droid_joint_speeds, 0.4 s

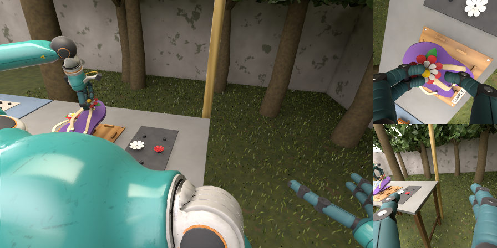R joints 1 30 98 128 129 -88 67, 232 -452 256, 87 48 -7, 48 -88 -8, 126, tips 0 -75 146, 12 74 147, -12 74 147. L joints 105 100 -55 123 -83 91 -99, 466 330 192, 30 6 -95, -82 -50 -29, 30, tips 0 24 130, 12 -24 131, -12 -23 131. Torso joints 381. Base. Camera -135 -252 551, 83 23 -50, 30 -95 6

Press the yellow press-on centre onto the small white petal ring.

[0.00, 0.00, 0.00, 0.00, 0.00, 0.00, 0.00, 0.00, 0.000, 0.000, 0.000, 0.000, 0.000, 0.000, 0.000, 0.000, 0.000, -0.02, -0.04, -0.01, -0.15, 0.07, 0.01, -0.06, 0.85, 0.000, -0.010, 0.000, 0.000, 0.015, -0.001, 0.000, 0.016, 0.000, 0.000, 0.000, 0.000, 0.000]
